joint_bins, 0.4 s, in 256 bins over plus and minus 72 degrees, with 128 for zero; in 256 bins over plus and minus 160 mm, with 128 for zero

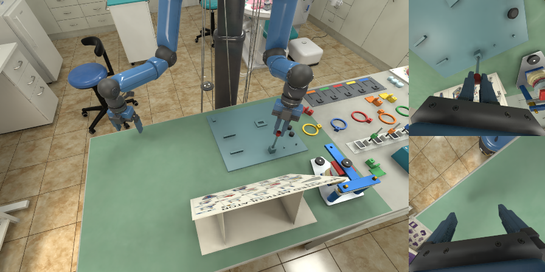R joints 24 15 88 0 -103 -24, 492 -397 86, 0 0 -100, 0 100 0, 94. L joints 8 1 115 6 -101 -22, 482 244 144, 27 -8 -96, 28 96 0, 16. Torso joints 789. Base. Camera 1016 54 761, -61 -13 -79, -15 99 -4

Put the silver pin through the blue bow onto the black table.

128 128 128 128 128 128 255 128 130 132 128 122 129 26 128 128 128 128
